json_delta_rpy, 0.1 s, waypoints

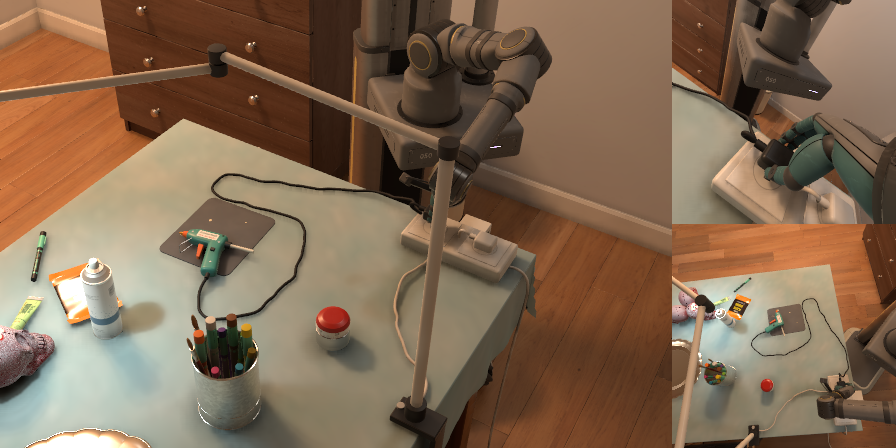R 373 -88 77, -19 -19 -96, -72 69 0, 29, tips 12 18 104, 18 60 105, 3 60 105. Camera 1631 -621 1188, -74 19 -65, 23 97 2

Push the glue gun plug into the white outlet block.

{"arm": {"position": {"x": 3.4, "y": 3.1, "z": -0.6}, "rotation": {"roll": -0.4, "pitch": 0.3, "yaw": 0.3}, "grip": 0.19, "thumb": {"thumb_x": 7.7, "thumb_y": 46.9, "thumb_z": -28.8}, "index": {"index_x": -2.2, "index_y": -34.7, "index_z": -17.0}, "middle": {"middle_x": 1.7, "middle_y": -17.8, "middle_z": -7.7}}}
